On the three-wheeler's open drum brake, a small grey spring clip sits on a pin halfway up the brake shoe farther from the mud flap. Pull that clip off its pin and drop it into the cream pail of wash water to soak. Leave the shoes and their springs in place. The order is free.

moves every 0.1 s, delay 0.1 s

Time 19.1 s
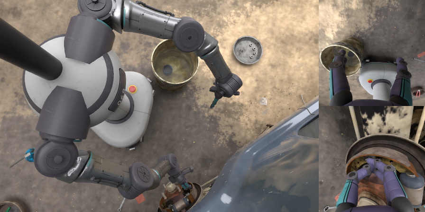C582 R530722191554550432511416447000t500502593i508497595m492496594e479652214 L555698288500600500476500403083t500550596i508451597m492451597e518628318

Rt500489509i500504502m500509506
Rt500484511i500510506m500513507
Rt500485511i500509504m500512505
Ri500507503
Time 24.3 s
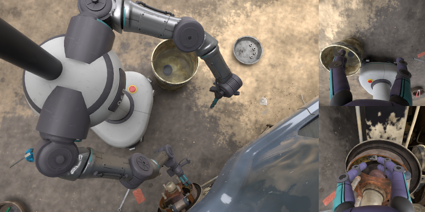C582 R528721197557537427513408464018t500485595i508514598m492514597e479656221 L555698288500600500476500403083t500550596i508451597m492451597e518628318

hold
Rt500501500
Rm500499500
Rt500499501i500502500m500501501
Rt500489504i500510502m500510503
Rt500480503i500522502m500523502
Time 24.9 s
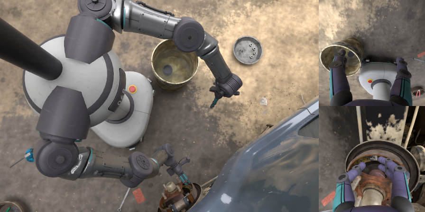C582 R528721198557535426513407466022t500483596i508516598m492516597e479657222 L555698288500600500476500403083t500550596i508451597m492451597e518628318

Rt500472500i500528499m500529499
Rt500476497i500524497m500524497
hold
hold
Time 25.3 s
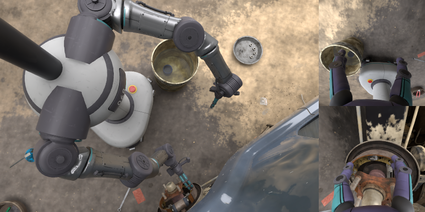C582 R528721198557535426513407466075t500457598i508543599m492543599e479657222 L555698288500600500476500403083t500550596i508451597m492451597e518628318

hold
Rt500499500
Rt500504500i500497500m500497500
Rt500508500i500493500m500493500
Rt500511497i500490497m500490497
